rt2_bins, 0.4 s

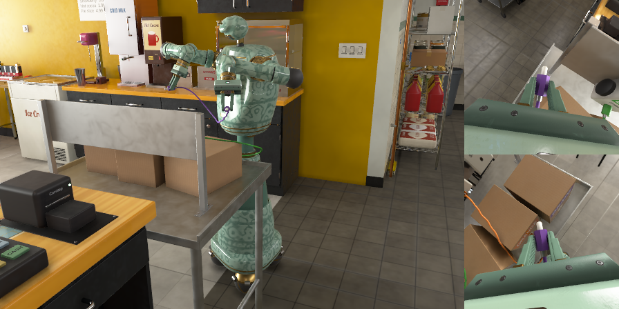R 426 -45 388, 52 -4 -86, -9 -100 -1, 25. L 410 544 384, 34 54 -77, 85 -53 1, 23. Base. Camera 1196 2005 750, -46 -83 -33, -87 49 -2

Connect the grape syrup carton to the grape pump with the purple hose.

0 128 128 128 128 128 128 253 128 128 128 128 128 128 255 172 65 130
